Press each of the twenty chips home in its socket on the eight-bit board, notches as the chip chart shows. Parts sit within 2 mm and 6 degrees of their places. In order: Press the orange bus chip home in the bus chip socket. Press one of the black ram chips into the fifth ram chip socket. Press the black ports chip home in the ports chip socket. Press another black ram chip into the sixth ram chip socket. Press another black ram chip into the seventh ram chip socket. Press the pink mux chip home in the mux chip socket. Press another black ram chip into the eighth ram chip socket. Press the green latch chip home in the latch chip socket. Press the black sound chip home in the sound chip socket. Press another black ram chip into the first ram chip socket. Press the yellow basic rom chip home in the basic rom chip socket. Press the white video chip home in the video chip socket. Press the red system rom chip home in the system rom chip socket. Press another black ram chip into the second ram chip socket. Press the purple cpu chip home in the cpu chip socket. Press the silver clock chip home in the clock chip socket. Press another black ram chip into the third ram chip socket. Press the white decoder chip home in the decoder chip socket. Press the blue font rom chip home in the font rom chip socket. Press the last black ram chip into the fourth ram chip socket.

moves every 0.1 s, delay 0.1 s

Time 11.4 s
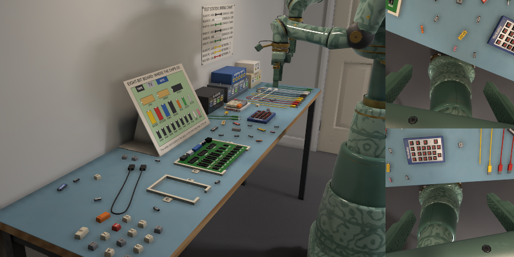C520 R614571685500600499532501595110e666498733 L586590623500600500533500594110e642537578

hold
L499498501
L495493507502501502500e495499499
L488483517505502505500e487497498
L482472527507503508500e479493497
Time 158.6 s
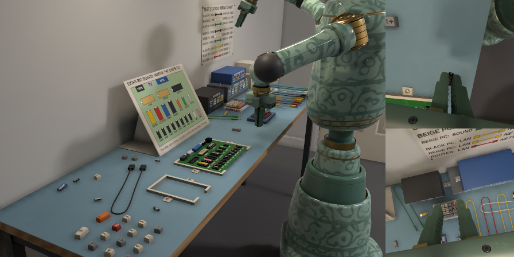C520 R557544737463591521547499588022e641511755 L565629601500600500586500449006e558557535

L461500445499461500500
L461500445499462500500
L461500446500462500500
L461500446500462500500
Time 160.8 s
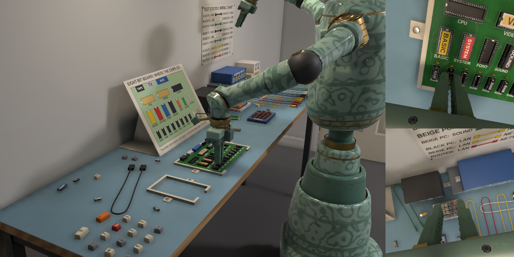C520 R557544737463591521547499588022e641511755 L523640541500600500547500588006e577551507

L501503499
L500503499
hold
hold
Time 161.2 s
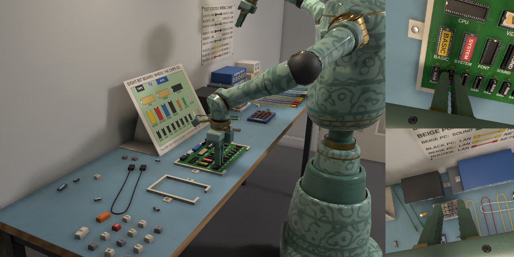C520 R557544737463591521547499588022e641511755 L523642541500600500547500588006e576552507

hold
L501503500
L501507500
L501511500e496502504
L501513500
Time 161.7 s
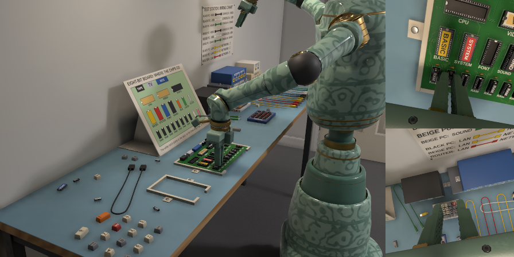C520 R557544737463591521547499588022e641511755 L523642541500600500547500588006e576552507

L501514500
hold
hold
L501507500
L501501500500500499510
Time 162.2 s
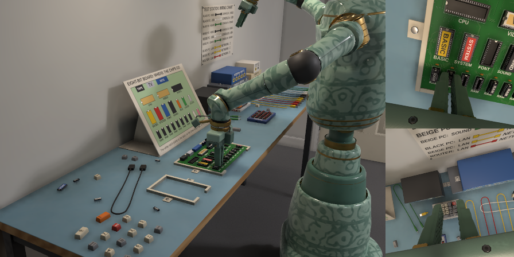C520 R558544737463591521547499588022e641511755 L523642541499600500547500588006e576551507

L501500500500500500508
R501500501499501500539 L500497500
R506506507497509502500 L501492500
R509514513493519503500 L500484500
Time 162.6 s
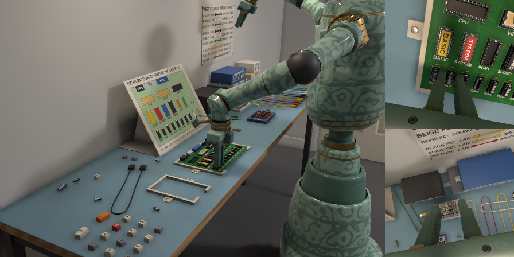C520 R557544737464591521549500587043e641512755 L523642541500600500547500588014e576551507

R513522520489529505500 L499475501500499501500
R517528526486537506500 L499466502500498503500
R521533531486541506500 L498456504500497506500
R522536533486541506500 L497448507500496507500
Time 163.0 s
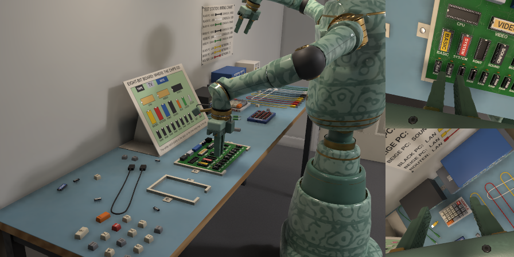C520 R563554747467592521581516556061e647518758 L523631542496600500545502589014e578547504

R522537534486541507500 L496444509500496507500
R522537535487542507500 L495441510500495507500
R523537535488542507500 L495440510500495507500
R523537534488541506500 L496440511500495508500
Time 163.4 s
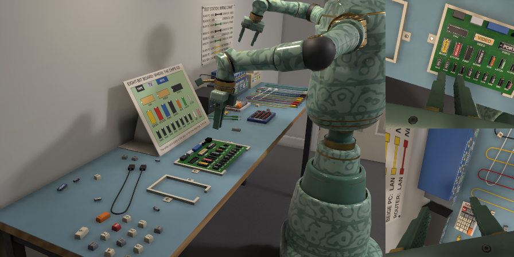C520 R571570761471593521595530497061e657528760 L521607546486599499539506592014e582540500

R523538534488542506500 L495440512501496508500
R522537534489542507500 L495440512501496507500e498482501
R522537534490543507500 L495440512501495507500
R522537534491542507500 L496440512501495507500
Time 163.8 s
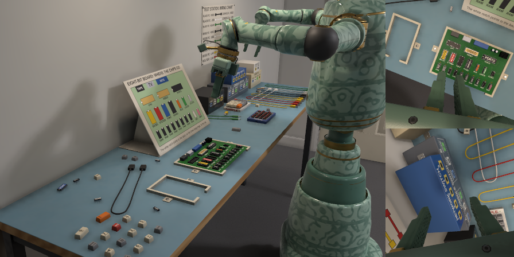C520 R580586776476595521572532439061e665534759 L519582550475597499532510594014e583534499

R523537534491542506500 L495440511501496508500
R523537534491542507500 L495442511501496508500
R522537534492543507500 L496448510501496507500
R522537535492543507500 L496454509501496506500
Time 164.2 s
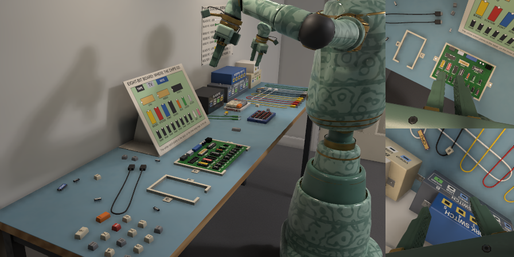C520 R589602790480596521519525405061e669536759 L516557555464593498524511596014e581526501

R522536534493543507500 L497466507501497505500
R522536534493543507500 L498476505501498504500
R521537533494543507500 L499488502
R520538532495543506500
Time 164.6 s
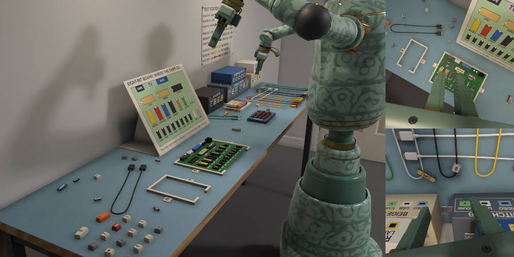C520 R598617805485597521458513410061e666537759 L515544558458591498520512597014e578521504

R517536527496540506500
R512532520496535506500
R508526512497528505500
R503519506498521503500
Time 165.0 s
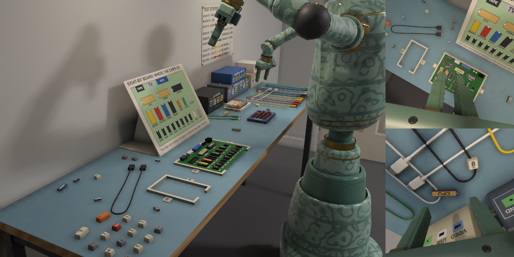C520 R605632816489597522416503445061e656540760 L515544558458591498520512597014e578520505

R501510502499512502500
R500504500
R500500499
hold
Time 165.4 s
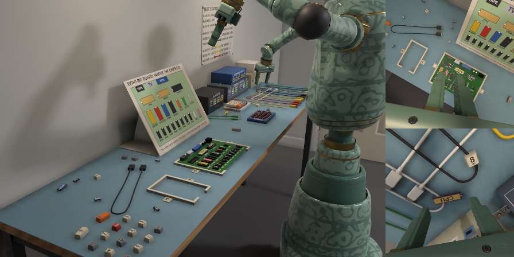C520 R605636817490597522409500459061e651542759 L515544558458591498520512597014e578520505

R500500500
R501505502
R501511504
R501513504
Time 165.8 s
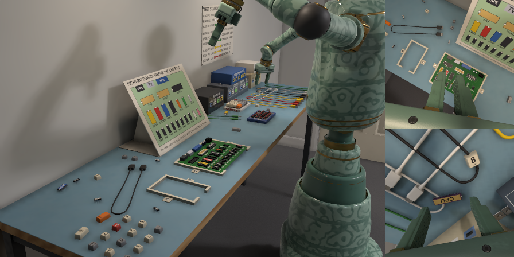C520 R606637817490597522409500458061e651543759 L515544558458591498520512597014e578520505

R501512503
R501509502
R500507501
R500505500
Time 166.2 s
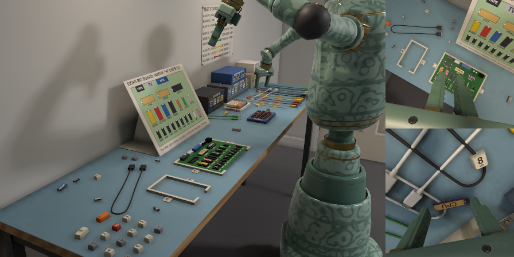C520 R606642818490597522409500458061e647547758 L515544558458591498520512597014e578520505

R500504500
hold
hold
hold
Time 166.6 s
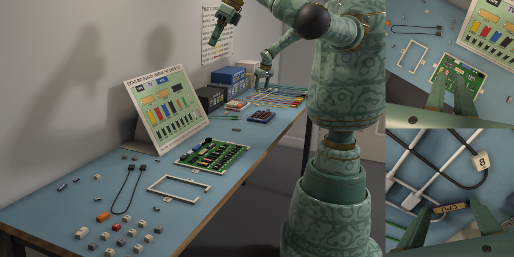C520 R606644818490597522409500458061e646548758 L515544558458591498520512597014e578520505

R500499500500500500460
R500500500500500500460
R500500500500500500460
R501500500500500500490
R501500500500500500490
R501500500500500500490
hold
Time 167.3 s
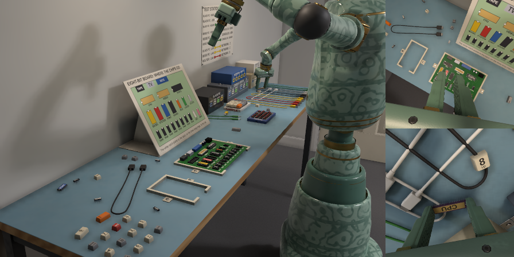C520 R606644818490597522409500458049e645548758 L515544558458591498520512597014e578520505

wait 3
R500493500
R500485498
R499476492500498499500
R496470484500496498500
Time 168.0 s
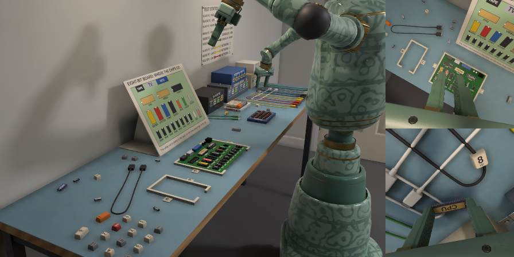C520 R606641818490597522409500458049e647546759 L515544558458591498520512597014e578520505

R491470469499494498500
R487474455498493498500
R483481445498492497500
R481486439498492497500
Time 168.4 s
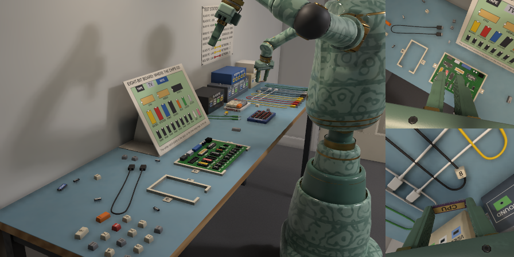C520 R602629806491597521413502451049e659539760 L515544558458591498520512597014e578520505

R480490436498491497500
R481491436498491498500
R481492436497492498500
R481493436497492497500
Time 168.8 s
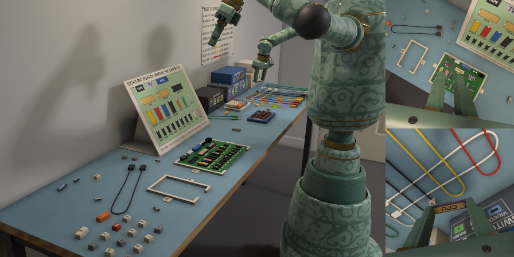C520 R595624781492598518419504441049e663538759 L515544558458591498520512597014e578520505

R480493435498491497500e479496503
R481493435498491497500
R481491436498492498500
R482492436497492498500
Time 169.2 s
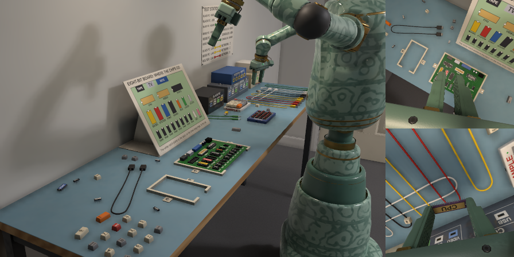C520 R587621754493599515427506432049e656536760 L515544558458591498520512597014e578520505

R481492435497491498500
R481493435498491498500e452494494
R481492436498491498500
R481492437498492498500
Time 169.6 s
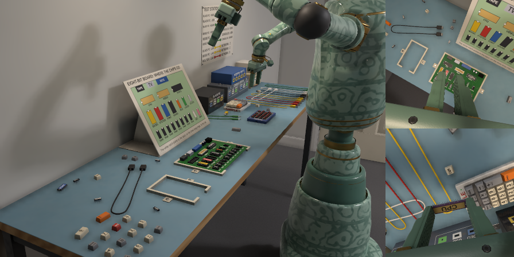C520 R580618728495599512436506423049e639535758 L515544558458591498520512597014e578520505

R481492437497492498500
R482492436497492498500
R481491437497491498500
R481492436497491498500
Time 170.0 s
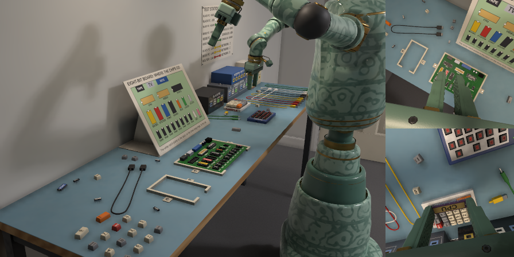C520 R573614701496600509446506416049e617534750 L515544558458591498520512597014e578520505

R481492437498492499500e452499462
R481492436498492499500e454498457
R481491437497491499500
R481491437497491499500
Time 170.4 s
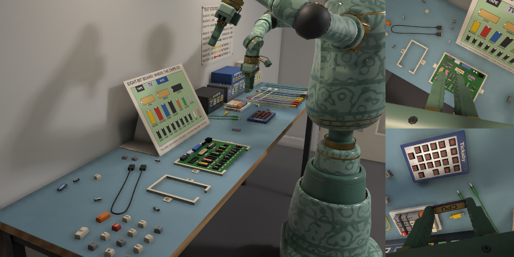C520 R566611675498600506457505410049e596534734 L515544558458591498520512597014e578520505

R481491437497492500500
R481492438498492500500
R483492444498492500500
R485493452498493499500
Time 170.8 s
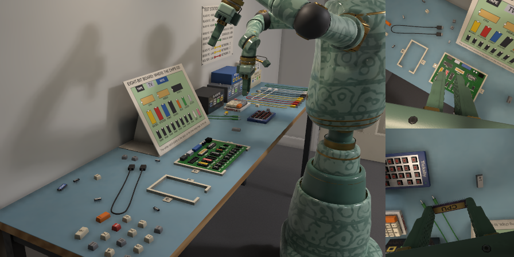C520 R558607648499600503468503405049e583535713 L515544558458591498520512597014e578520505

R489495465498494500500
R492497477498496500500
R495498488
R498499496499499500500
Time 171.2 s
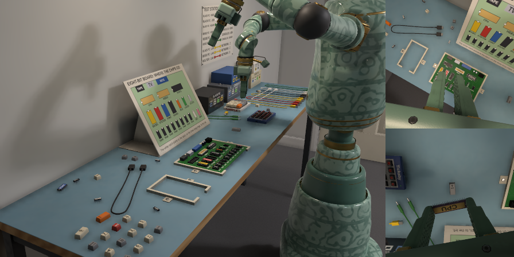C520 R554605632500600501477501403049e578535698 L515544558458591498520512597014e578520505

hold
hold
hold
B500503499
